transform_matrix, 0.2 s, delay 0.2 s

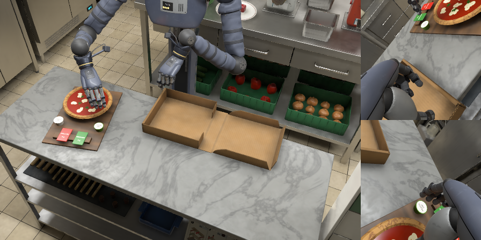R 547 -226 111, 4 6 -100, 81 59 7, 88, tips 15 -5 124, 21 98 126, 4 98 125, -13 98 122, -27 96 107. L 403 33 118, 0 0 -100, -84 55 0, 29, tips 15 -16 124, 15 -78 125, 6 -43 74, -10 -40 66, -21 -39 60. Base. Camera 1566 334 1149, -68 -14 -72, -21 98 1
right matrix: -0.588 0.807 0.041 0.547 0.808 0.586 0.064 -0.226 0.027 0.071 -0.997 0.111; gripper: 0.088; thumb: 0.015 -0.005 0.124; index: 0.021 0.098 0.126; middle: 0.004 0.098 0.125; ring: -0.013 0.098 0.122; little: -0.027 0.096 0.107
left matrix: -0.549 -0.836 0.005 0.403 -0.836 0.549 0.000 0.033 -0.003 -0.004 -1.000 0.118; gripper: 0.029; thumb: 0.015 -0.016 0.124; index: 0.015 -0.078 0.125; middle: 0.006 -0.043 0.074; ring: -0.010 -0.040 0.066; little: -0.021 -0.039 0.060
base: 0.000 0.000 0.000

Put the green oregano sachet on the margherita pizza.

right matrix: -0.244 0.970 0.023 0.653 0.970 0.243 0.016 -0.242 0.010 0.027 -1.000 0.106; middle: 0.004 0.099 0.125; ring: -0.012 0.098 0.122; little: -0.027 0.099 0.106
left matrix: -0.549 -0.836 0.002 0.403 -0.836 0.549 -0.001 0.033 0.000 -0.003 -1.000 0.118; index: 0.016 -0.077 0.125; ring: -0.010 -0.040 0.067; little: -0.021 -0.039 0.059
